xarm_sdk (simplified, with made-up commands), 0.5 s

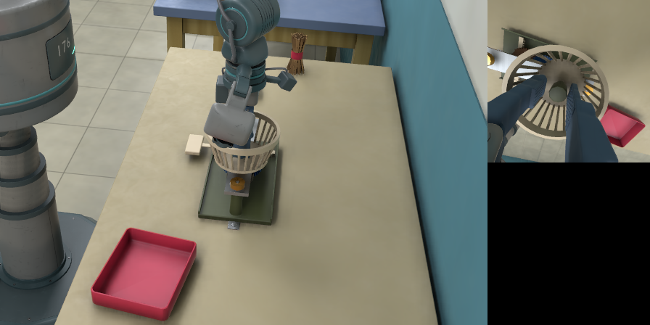R 575 -274 119, 1 0 -100, 5 -100 0, 39. Camera 656 -1173 771, -7 80 -60, 99 12 5
arm.set_servo_cartesian([575.1, -273.6, 118.6, -179.9, -0.3, 2.6])
arm.set_gripper_position(365)

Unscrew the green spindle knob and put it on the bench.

arm.set_servo_cartesian([570.8, -270.0, 117.9, -180.1, -0.3, -15.0])
arm.set_gripper_position(0)
